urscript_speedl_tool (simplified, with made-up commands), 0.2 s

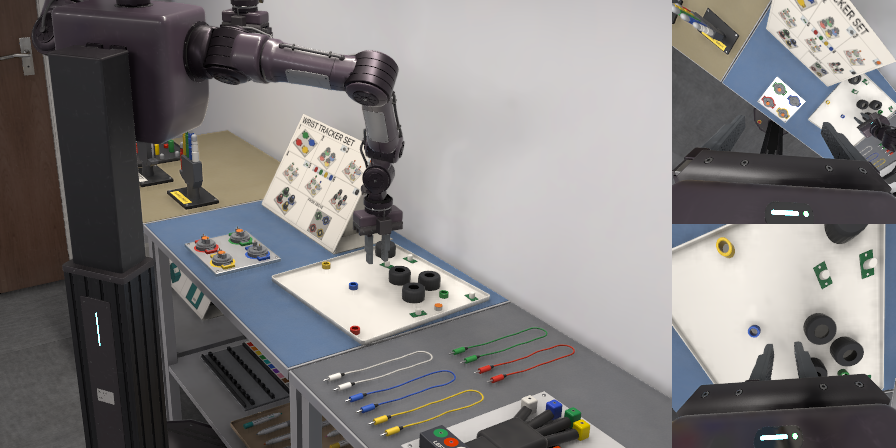R 99 887 1927, 0 100 0, 93 0 37, 29. L -227 470 2222, 0 100 0, 91 0 -41, 110. Base. Camera 971, 0 38 92, 100 0 0

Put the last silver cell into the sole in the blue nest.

right: speedl(in_tool([-0.209, 0.118, 0.000, 0.01, 0.00, 0.06]), a=5)
right: rq_move(188)
left: speedl(in_tool([0.000, 0.000, 0.000, 0.00, 0.00, 0.00]), a=5)
left: rq_move(0)
set_base([0.000, 0.000, 0.00])
